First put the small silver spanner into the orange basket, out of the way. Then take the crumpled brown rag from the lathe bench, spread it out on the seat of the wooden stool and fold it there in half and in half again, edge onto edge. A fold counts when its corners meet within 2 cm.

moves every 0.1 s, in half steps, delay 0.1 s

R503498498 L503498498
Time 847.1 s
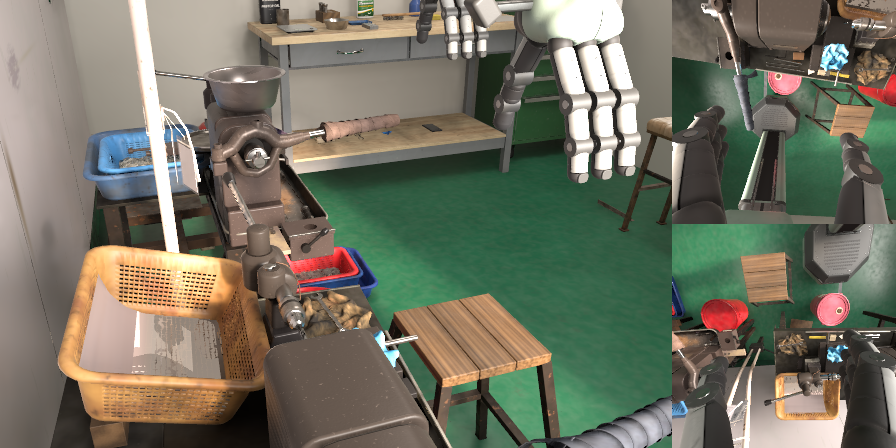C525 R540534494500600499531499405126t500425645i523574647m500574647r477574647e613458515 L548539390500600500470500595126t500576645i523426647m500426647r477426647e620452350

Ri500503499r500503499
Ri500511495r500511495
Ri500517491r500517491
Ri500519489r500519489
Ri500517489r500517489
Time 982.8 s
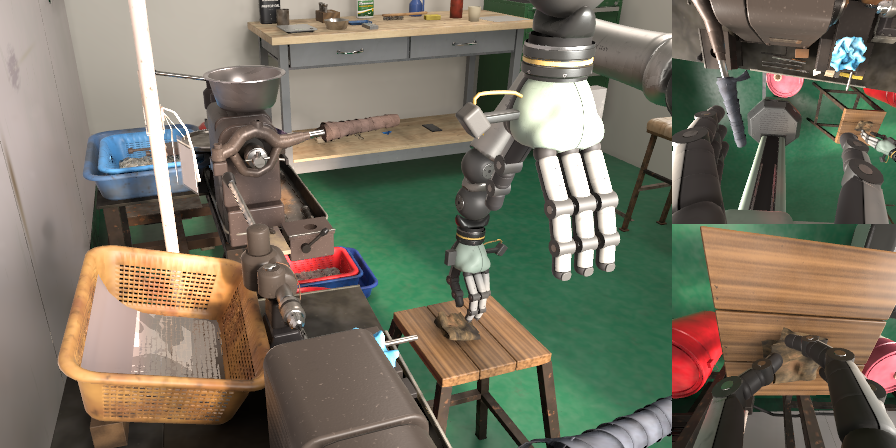C525 R567681537496600491546494411042t500489645i523510647m500549647r477549647e607541545 L548562390500600500470500595126t500576645i523426647m500426647r477426647e620476350

R503494501500498504500
R506490501499494510500
R509486504498492515500
R509484504499490517500
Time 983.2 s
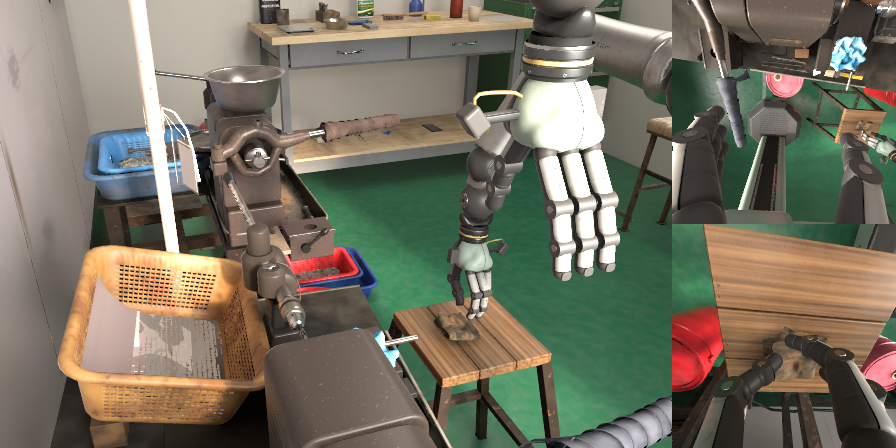C525 R567679538489599490549497413042t500489645i523510647m500549647r477549647e608538545 L548562390500600500470500595126t500576645i523426647m500426647r477426647e620476350

R507488503500492514500
R504492502499496510500
R503494501499498506500
hold
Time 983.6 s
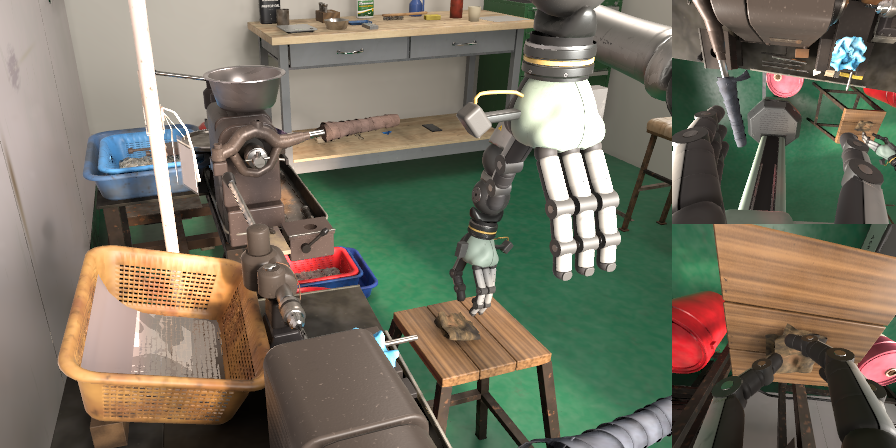C525 R568677538482598489553500415042t500489645i523510647m500549647r477549647e609535545 L548562390500600500470500595126t500576645i523426647m500426647r477426647e620476350

hold
Rt500495500i500504500m500497500r500497500
Rt500485500i500507499m500495500r500495500
Rt500484501i500509501
Rt500483501i500510501
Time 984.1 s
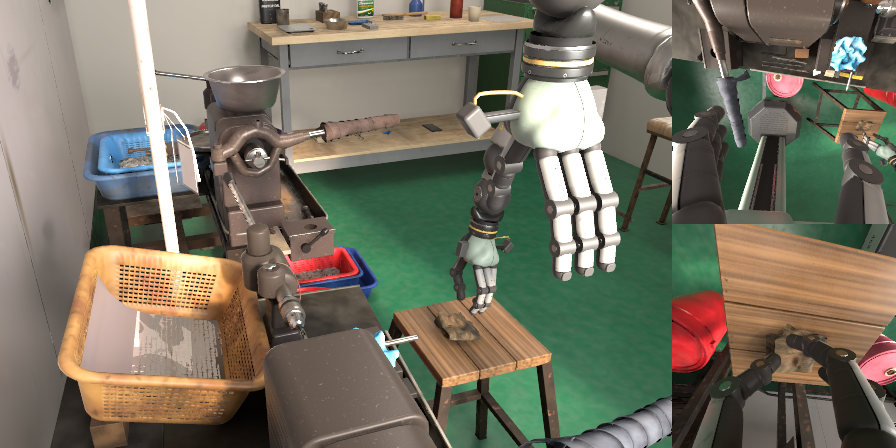C525 R568677539482598489553500415044t500485645i523513646m500547647r477547647e610535545 L548562390500600500470500595126t500576645i523426647m500426647r477426647e620476350

Rt500482500i500512501m500499500
Rt500485500i500511501
Ri500511500
Ri500511500
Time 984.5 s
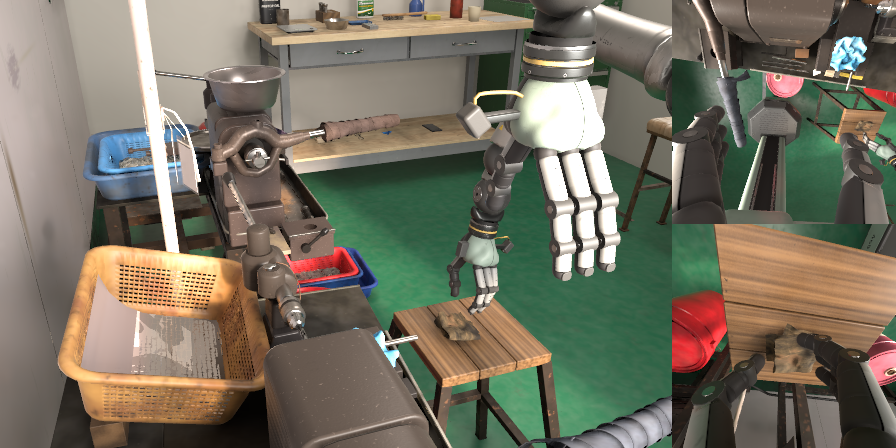C525 R568677539482598489553500415062t500464645i523527648m500544647r477545647e610535545 L548562390500600500470500595126t500576645i523426647m500426647r477426647e620476350

Ri500511500
Ri500511499
Ri500510499
hold
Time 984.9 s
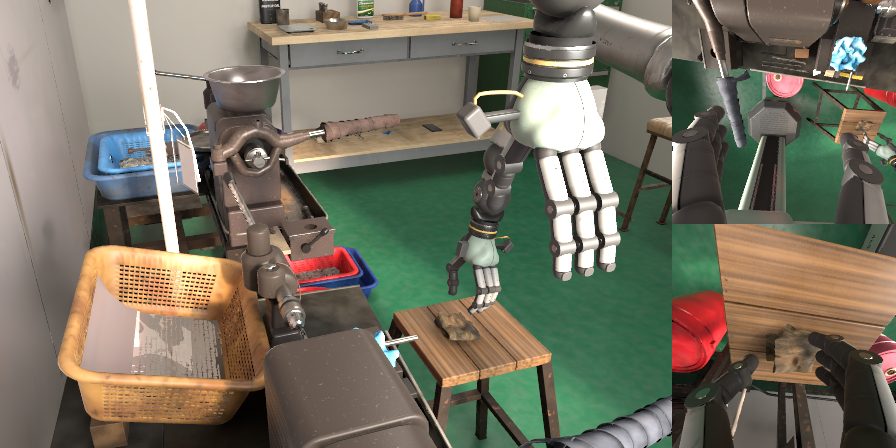C525 R568677539482598489553500415066t500461645i523539647m500544647r477545647e610535545 L548562390500600500470500595126t500576645i523426647m500426647r477426647e620476350

Rt500511500i500491500m500497500r500491500
Rt500516501r500487500
Rt500516501i500489500m500497500r500487500
Rt500516500r500491500
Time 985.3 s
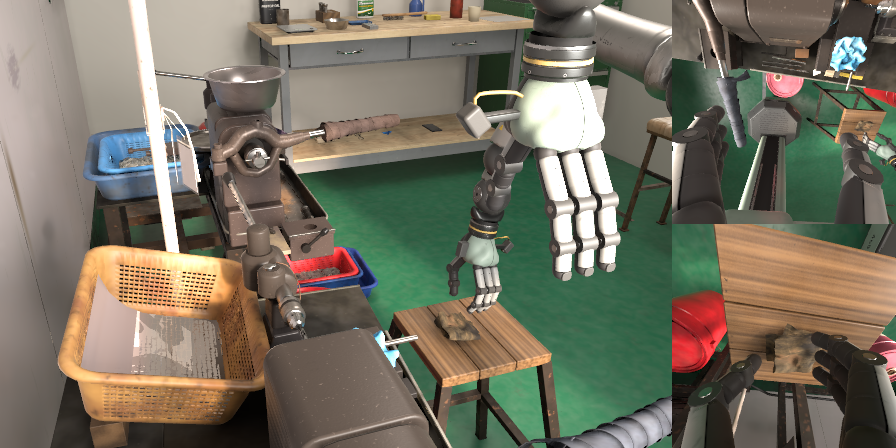C525 R568677539482598489553500415054t500470646i523534647m500542647r477536647e610535545 L548562390500600500470500595126t500576645i523426647m500426647r477426647e620476350

Rt500517499
Rt500516498
hold
hold
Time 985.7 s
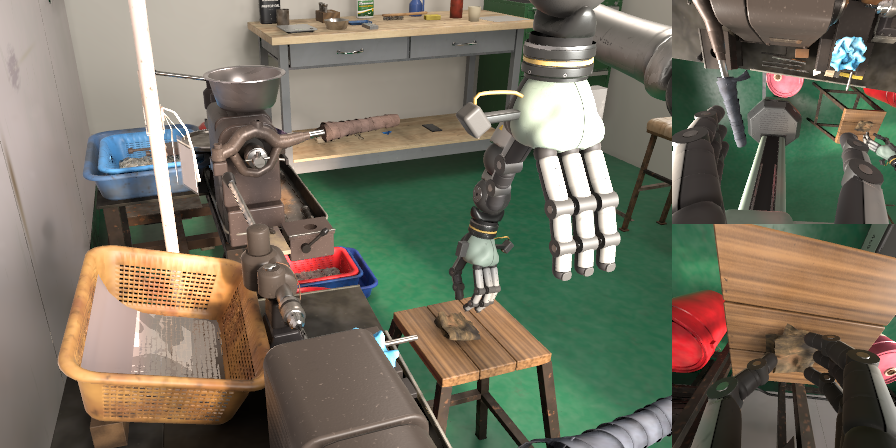C525 R568677539482598489553500415038t500485646i523531647m500541647r477530647e610535545 L548562390500600500470500595126t500576645i523426647m500426647r477426647e620476350

hold
hold
R501500497502496499500
R498500497501490497500
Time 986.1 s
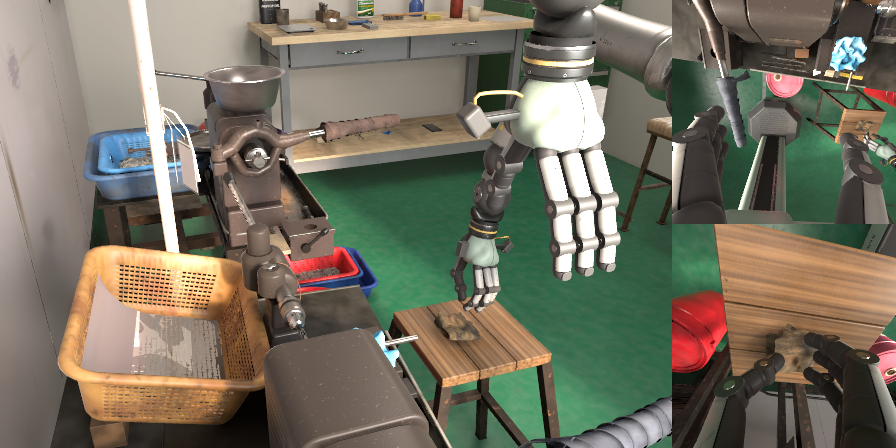C525 R568677539482598489553500415032t500492644i523531647m500541647r477530647e610535545 L548562390500600500470500595126t500576645i523426647m500426647r477426647e620476350

R495500496502482496500
R491500496503476493500
R490502495503470493500
R490502495505468492500
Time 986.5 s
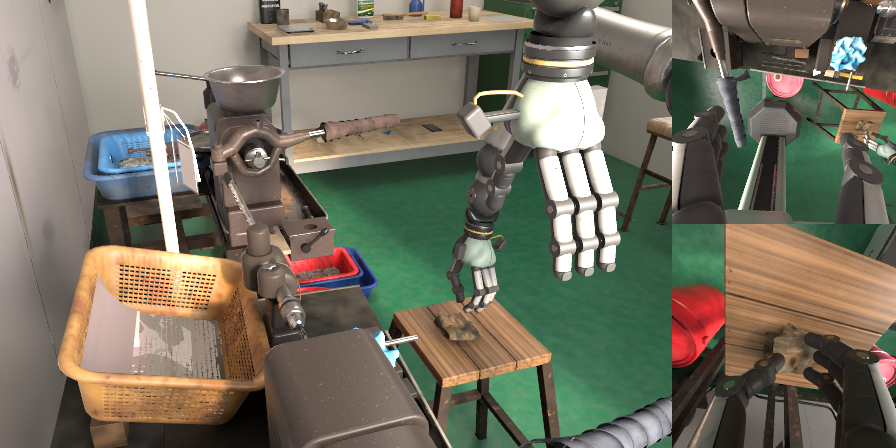C525 R566678538488599488565499424032t500492644i523531647m500541647r477530647e608537545 L548562390500600500470500595126t500576645i523426647m500426647r477426647e620476350

R487502494504466491500
R487502494504468491500
R488502493504468491500
R490504495503472493500
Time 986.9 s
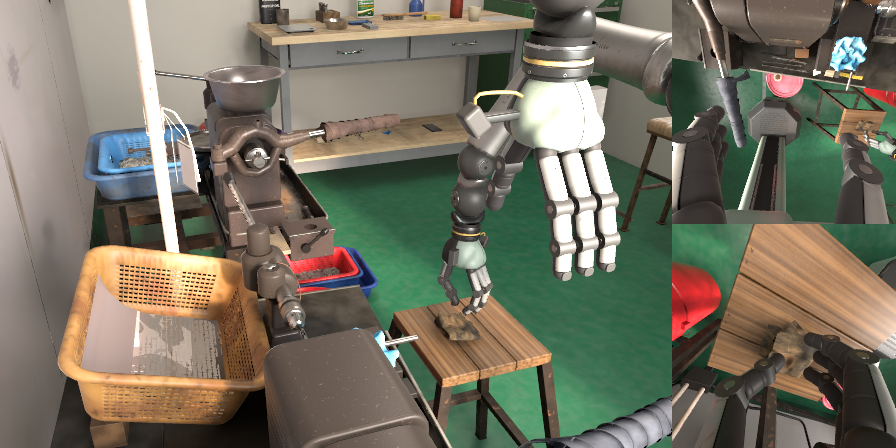C525 R563679537498599489582496443032t500492644i523531647m500541647r477530647e605542545 L548562390500600500470500595126t500576645i523426647m500426647r477426647e620476350

R492508495504478495500
R495512496502484496500
R499516498
R501516497
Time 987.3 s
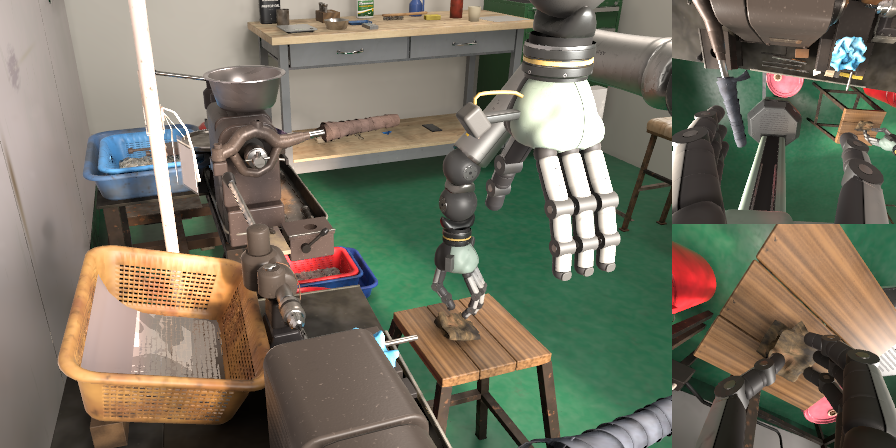C525 R562682536503599490590493457032t500492644i523531647m500541647r477530647e603547544 L548562390500600500470500595126t500576645i523426647m500426647r477426647e620475350

R502508499
R502502499
hold
R502498499
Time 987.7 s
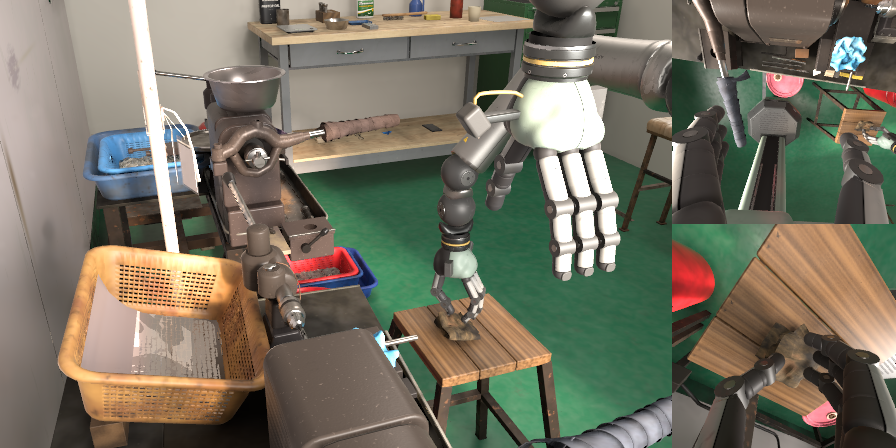C525 R562684536503599490590493456032t500492644i523531647m500541647r477530647e603549544 L548562390500600500470500595126t500576645i523426647m500426647r477426647e620475350

hold
R500504500499500503500
R501510502496498505500
R501512502496500505500
R501512502498500504500
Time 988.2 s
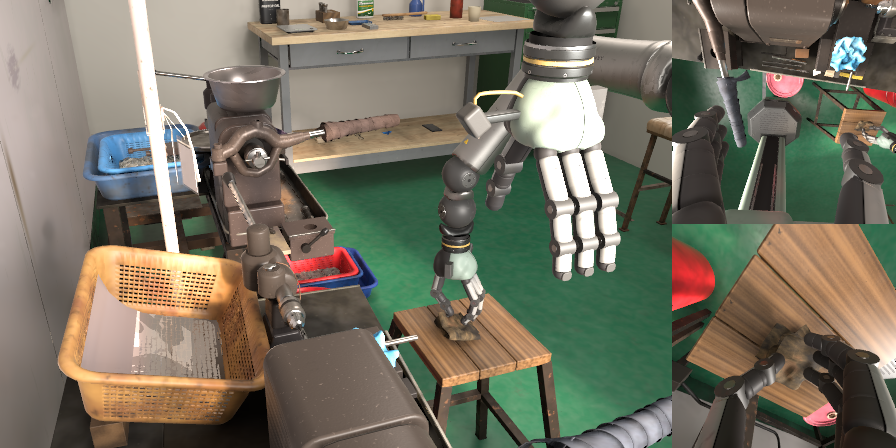C525 R561685536502599489590494457032t500492644i523531647m500541647r477530647e603549544 L548562390500600500470500595126t500576645i523426647m500426647r477426647e620476350

R502510499
R502508499
R502508499
R502508499
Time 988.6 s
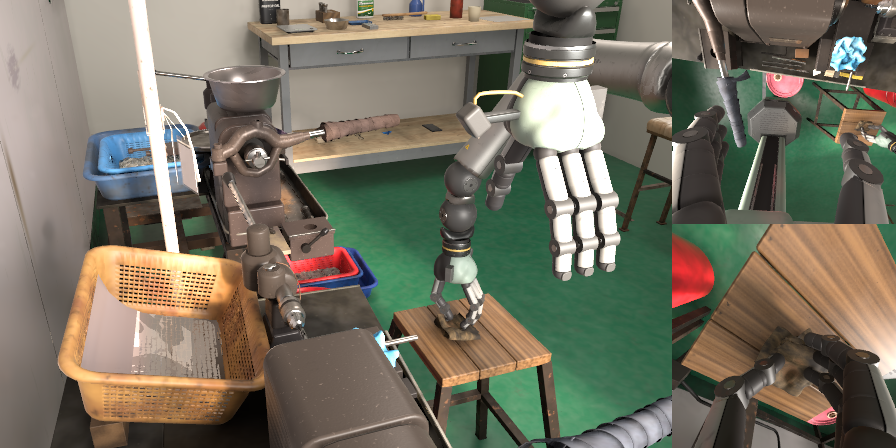C525 R561688536500599488590495457032t500492644i523531647m500541647r477530647e602551544 L548562390500600500470500595126t500576645i523426647m500426647r477426647e620476350

R502504499
hold
hold
R502500499
R502502499
R502504499
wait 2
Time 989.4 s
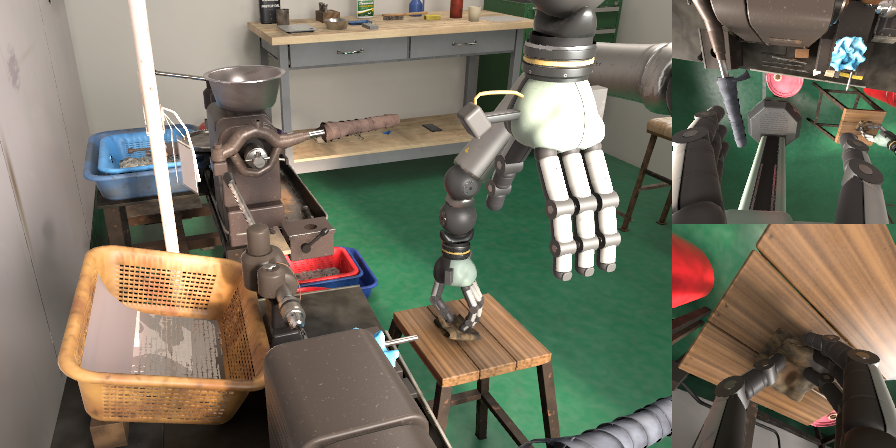C525 R561689536500599488590495457030t500493644i523531647m500541647r477530647e602553544 L548562390500600500470500595126t500576645i523426647m500426647r477426647e620476350

hold
R503502498498500501500
R503502498495500503500i500500499
R503502498495500503500
R503502498498500504500
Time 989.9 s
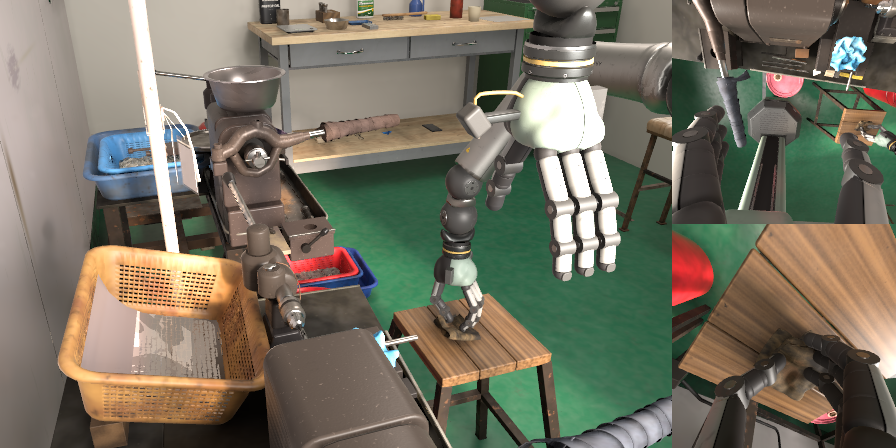C525 R561689536499599486590495457030t500493644i523531646m500541647r477530647e602552544 L548562390500600500470500595126t500576645i523426647m500426647r477426647e620476350

hold
Ri500500501
Ri500500502
hold
R502504499i500492502m500511500
Ri500493502
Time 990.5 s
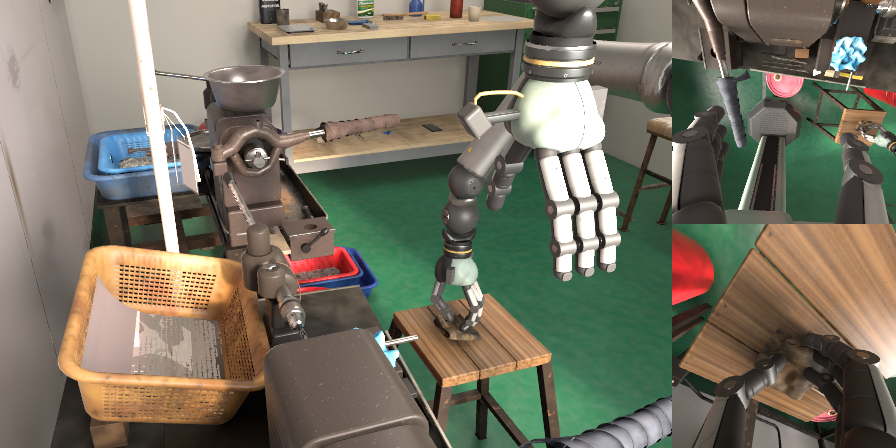C525 R561689536498599486590496457031t500493644i523530647m500542647r477530647e602552544 L548562390500600500470500595126t500576645i523426647m500426647r477426647e620476350

R502504499498500501500
Ri500492502
Ri500492501
hold
